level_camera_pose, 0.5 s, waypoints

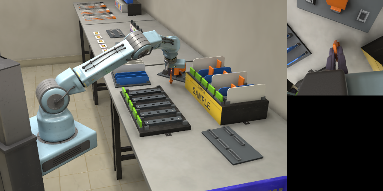R 139 698 1769, 5 94 34, 99 0 -15, 6. Base. Camera 765, 0 42 91, 100 1 0
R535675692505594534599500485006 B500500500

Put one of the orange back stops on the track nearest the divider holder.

R521664672497594534600500507000
